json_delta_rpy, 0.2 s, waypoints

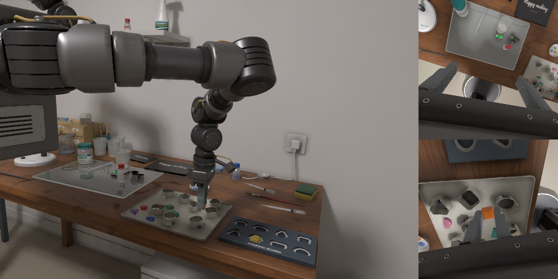R 490 -312 824, 0 1 -100, -95 -32 0, 22. L 425 202 1161, 25 7 -97, 28 -96 0, 110. Base. Camera -191 -743 1209, 83 51 -22, 54 -84 6

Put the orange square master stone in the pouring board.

{"right": {"position": {"x": 30.0, "y": -112.9, "z": 9.9}, "rotation": {"roll": -0.2, "pitch": 0.0, "yaw": 0.3}, "grip": 0.18}, "left": {"position": {"x": 0.1, "y": -1.4, "z": 0.1}, "rotation": {"roll": -0.1, "pitch": 0.2, "yaw": -0.1}}, "base": {"forward": 0.0, "left": 0.0, "turn_left": -0.1}}
